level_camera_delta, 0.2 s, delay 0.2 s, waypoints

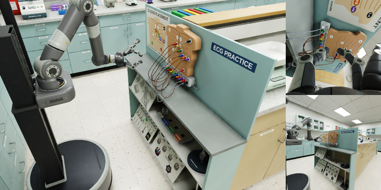R -38 623 1379, 99 7 15, 3 -96 27, 22, tips 0 -24 176, 30 124 157, 0 22 178, -30 124 157. Base. Camera 1580, -1 56 83, 100 2 0

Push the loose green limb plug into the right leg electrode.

R430619524462468507501t500500500i500500499m500500499r500500499 B500500500
